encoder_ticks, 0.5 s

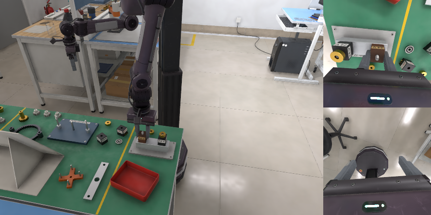R joints -2 1 -18 98 6 -96 12, 427 -119 937, 0 0 -100, 0 -100 0, 110. L joints 9 95 -87 103 -12 -8 157, 134 495 873, 1 0 -100, 91 -41 1, 31. Torso joints 930. Base. Camera 233 1232 1560, -19 -78 -59, -97 23 1
2030,2061,1843,3159,2119,958,2182,110,2148,3126,1063,3222,1912,1955,3840,31,930,0,0,2048

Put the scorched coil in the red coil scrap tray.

2029,2061,1844,3159,2119,959,2182,110,2155,3223,1075,3311,1895,1963,3849,0,930,0,0,2048
